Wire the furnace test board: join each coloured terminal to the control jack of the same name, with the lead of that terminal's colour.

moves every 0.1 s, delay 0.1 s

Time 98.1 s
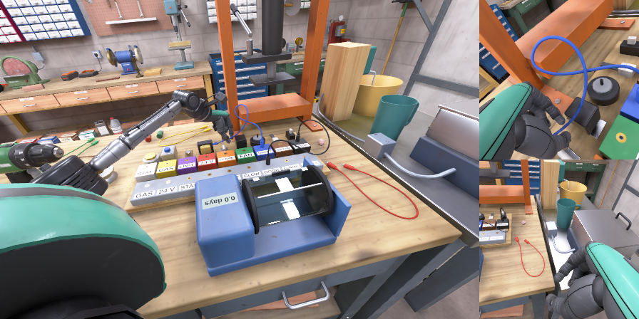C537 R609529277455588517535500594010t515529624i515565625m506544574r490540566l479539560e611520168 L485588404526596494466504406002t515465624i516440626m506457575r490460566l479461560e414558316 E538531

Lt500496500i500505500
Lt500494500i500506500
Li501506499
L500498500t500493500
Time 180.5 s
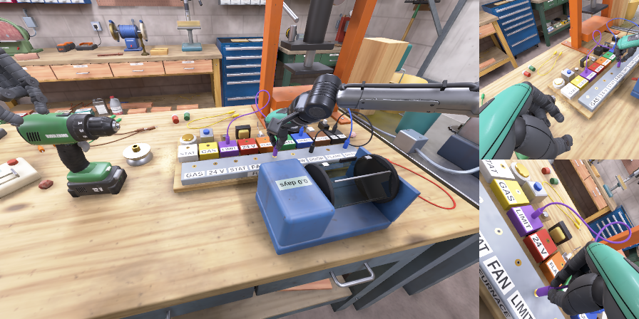C540 R529578365512598518445492583000t515537625i517553626m506543571r490540564l479539557e602517284 L420531317547588489476500403010t515471625i516435625m506457574r490460566l478461560e375543237 E496533

R499500498t500506498i500494498m500500497r500500497
R499502498m500500497l500501498
R500505499m500501498r500501499
R501508499t501507498i501493498
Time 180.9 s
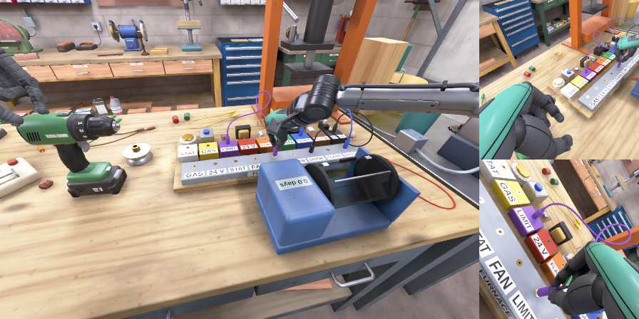C540 R528578364512598518445492583000t514537625i516554626m506544568r490540561l479539554e602518284 L420531318547588489476500403010t515471625i516435625m506457574r490460566l478461560e375543237 E496533

R501510499t502508498i502492497r500501499l500501500
R502511500t502509498i502490497m500500499l500501499
R502512500t502510497i501489496m500500498r500501498
R502513500i501488496m500500497r500501498l500501498
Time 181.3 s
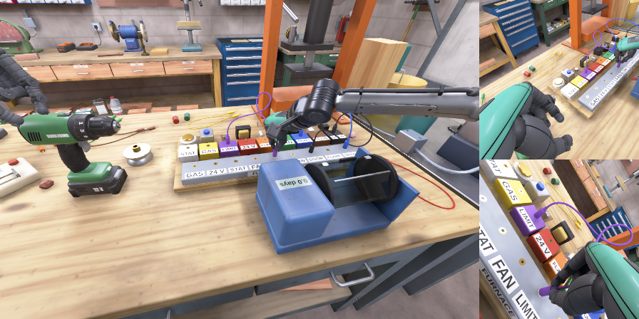C540 R528580364512598518445491583000t513537624i517554626m506544567r490541560l479541554e602518284 L420531318547588489476500403010t515471625i516435625m506457574r490460566l478461560e375543237 E496533

R502514500t503511496i502487495r500501498
R503514501r500501498l500501498
R503513501t504511497m500501499
R503510501r499501498
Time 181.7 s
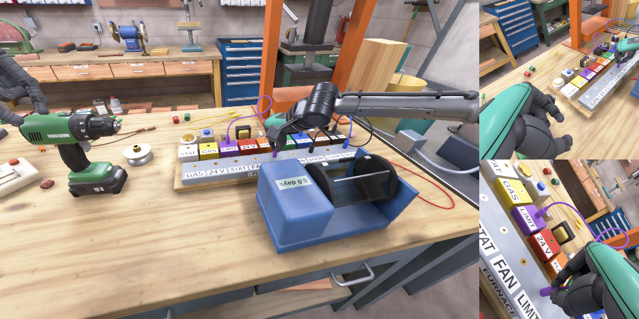C539 R528581365512597519445490583000t512537624i516553626m506544564r490542557l478542552e603519285 L420531318547588489476501403010t515471625i516435625m506457574r490460566l478461560e375543238 E496533

R502506501
R502502501
R502499501
R502499501
